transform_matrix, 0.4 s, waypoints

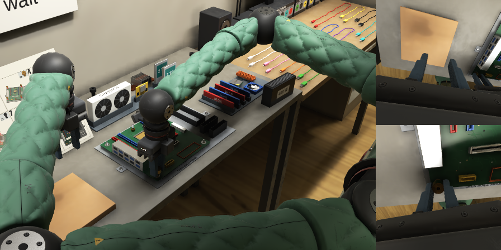R 638 139 39, 0 0 -100, 6 -100 0, 21. L 758 336 173, 0 -1 -100, -6 -100 1, 42. Camera 50 830 823, 47 -67 -57, -80 -60 3
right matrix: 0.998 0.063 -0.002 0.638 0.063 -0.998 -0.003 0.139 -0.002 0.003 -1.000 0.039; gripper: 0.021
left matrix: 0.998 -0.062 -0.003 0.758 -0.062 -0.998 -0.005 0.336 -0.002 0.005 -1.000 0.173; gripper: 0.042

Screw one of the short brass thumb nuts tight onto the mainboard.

right matrix: 0.698 -0.716 0.000 0.639 -0.716 -0.698 0.001 0.139 -0.001 0.000 -1.000 0.038; gripper: 0.000
left matrix: 0.998 -0.063 -0.003 0.758 -0.063 -0.998 -0.005 0.337 -0.003 0.005 -1.000 0.174
